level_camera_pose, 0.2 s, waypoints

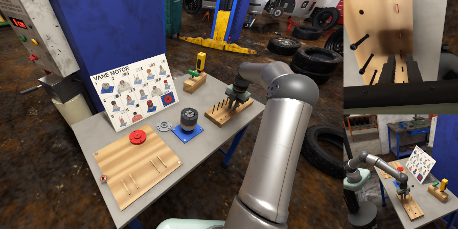R 332 581 630, 0 100 0, 63 0 -78, 18. Base. Head 2 45. Camera 644, 0 71 71, 100 0 0
R583645407500600500563500422018 B500500500 E500500

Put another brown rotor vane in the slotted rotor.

R583649407500600500563500422018 E499500
